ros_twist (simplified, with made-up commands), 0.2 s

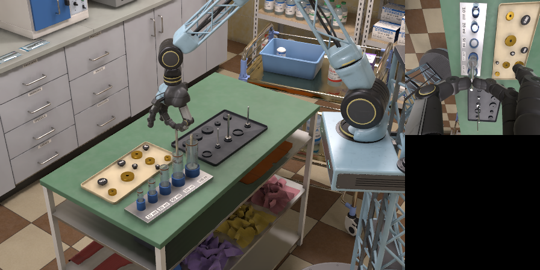R 681 -48 256, -3 2 -100, 80 -60 -4, 1, tips 0 -14 159, 30 95 176, 0 10 161, -30 95 176. Camera 464 1643 1300, 6 -84 -53, -100 -7 0

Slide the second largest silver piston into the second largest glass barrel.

twist: {linear: {x: 0.002, y: -0.002, z: -0.175}, angular: {x: 0.00, y: 0.00, z: 0.00}}
gripper: {position: 0.000}
thumb: {thumb_x: 0.000, thumb_y: 0.000, thumb_z: 0.000}
index: {index_x: 0.000, index_y: 0.000, index_z: 0.000}
middle: {middle_x: 0.000, middle_y: 0.000, middle_z: 0.000}
ring: {ring_x: 0.000, ring_y: 0.000, ring_z: 0.000}
